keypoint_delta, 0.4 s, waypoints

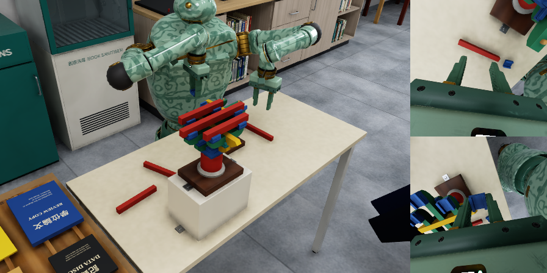R -16 638 1205, -1 100 0, -51 0 86, 28. L 242 691 1216, 0 100 0, -84 0 55, 45. Base. Camera 1642, 2 57 82, 100 -3 0

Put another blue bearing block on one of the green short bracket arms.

R583498507490499525514500472 L500500500500500500500500500 B500500500
